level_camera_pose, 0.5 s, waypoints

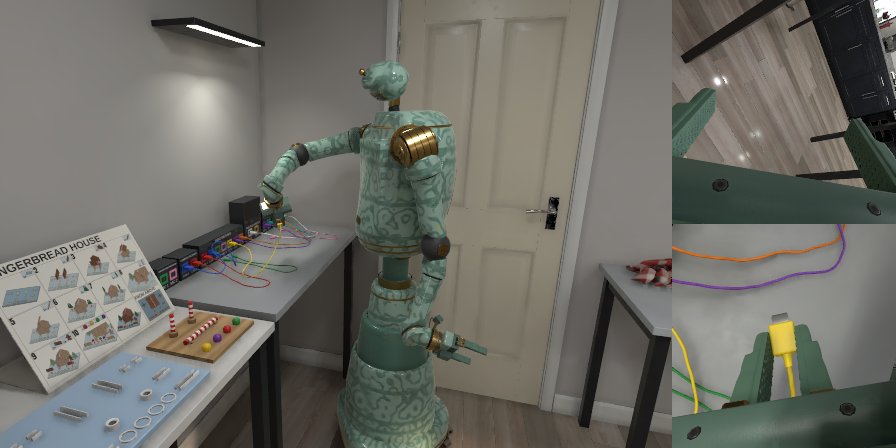R -222 429 1604, 5 80 59, 94 -23 24, 20. L 445 746 1171, 94 32 -14, 14 -72 -68, 110. Base. Camera 1437, 0 26 97, 100 -1 0
R444607651505580559594477524020 L611686543594532486514428432110 B500500500

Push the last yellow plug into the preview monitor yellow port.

R428611699472587541566486574000
